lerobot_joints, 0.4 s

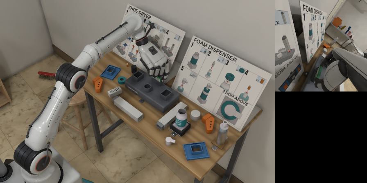R joints -7 44 48 -74 113 60, 762 -48 902, -1 0 -100, 0 -100 0, 31, tips 22 31 176, 22 102 178, 9 64 89, -14 61 79, -31 60 72. Torso joints 324. Base. Camera -96 -792 1966, 48 50 -72, 70 -72 -3
{"j1.pos": -7.1, "j2.pos": 44.0, "j3.pos": 48.3, "j4.pos": -73.9, "j5.pos": 113.2, "j6.pos": 59.6, "grip.pos": 22, "thumb_x.pos": 22.0, "thumb_y.pos": 31.0, "thumb_z.pos": 176.2, "index_x.pos": 21.6, "index_y.pos": 102.1, "index_z.pos": 177.7, "middle_x.pos": 8.8, "middle_y.pos": 63.8, "middle_z.pos": 89.4, "ring_x.pos": -14.3, "ring_y.pos": 60.8, "ring_z.pos": 79.3, "little_x.pos": -31.2, "little_y.pos": 59.9, "little_z.pos": 72.3, "t1.pos": 324.4, "forward.pos": 0.0, "left.pos": 0.0, "turn_left.pos": 0.0}

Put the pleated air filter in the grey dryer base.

{"j1.pos": -7.1, "j2.pos": 43.9, "j3.pos": 49.9, "j4.pos": -72.9, "j5.pos": 111.5, "j6.pos": 61.4, "grip.pos": 11, "thumb_x.pos": 24.2, "thumb_y.pos": 54.0, "thumb_z.pos": 171.2, "index_x.pos": 23.6, "index_y.pos": 80.5, "index_z.pos": 172.9, "middle_x.pos": 8.8, "middle_y.pos": 63.9, "middle_z.pos": 89.5, "ring_x.pos": -14.8, "ring_y.pos": 60.7, "ring_z.pos": 79.7, "little_x.pos": -30.3, "little_y.pos": 59.2, "little_z.pos": 73.1, "t1.pos": 324.4, "forward.pos": -0.1, "left.pos": -0.1, "turn_left.pos": 0.0}
